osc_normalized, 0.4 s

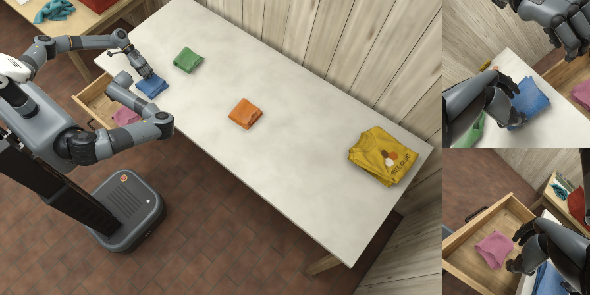R 392 119 864, 0 -13 -99, -6 99 -13, 43, tips 17 17 124, 26 77 124, 6 77 124, -15 77 121. L 572 161 857, -1 -22 -98, 5 97 -22, 43, tips 16 -17 124, 26 -77 125, 6 -77 125, -15 -77 121. Base. Camera 60 -928 2230, 30 32 -90, 66 -75 -4

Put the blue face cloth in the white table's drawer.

[0.095, -0.434, 0.112, -0.014, -0.008, -0.029, 0.10, 0.000, 0.000, 0.000, 0.000, 0.000, 0.000, 0.000, 0.000, 0.000, 0.000, 0.000, 0.000, 0.002, 0.004, -0.025, 0.000, 0.000, 0.000, 0.09, 0.000, 0.000, 0.000, 0.000, 0.000, 0.000, 0.000, 0.000, 0.000, 0.000, 0.000, 0.000, 0.000, 0.000, 0.000]
